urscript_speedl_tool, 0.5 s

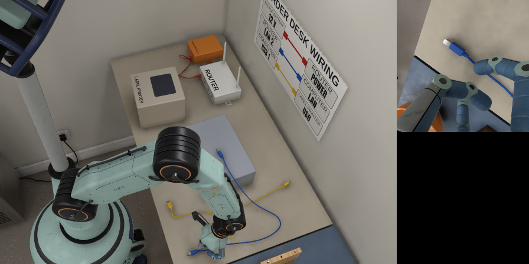R 27 1264 368, -32 94 -12, 88 34 32, 34, tips 0 27 101, 21 12 133, -21 12 133. Base. Camera 1308, 1 83 56, 100 -1 0

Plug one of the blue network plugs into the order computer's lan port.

speedl(in_tool([0.015, -0.040, 0.055, -0.04, -0.01, -0.02]), a=5)
rq_move(193)
set_thumb([0.000, 0.000, 0.003])
set_index([0.000, 0.000, 0.000])
set_middle([0.000, 0.000, 0.000])
set_base([0.000, 0.000, 0.000])
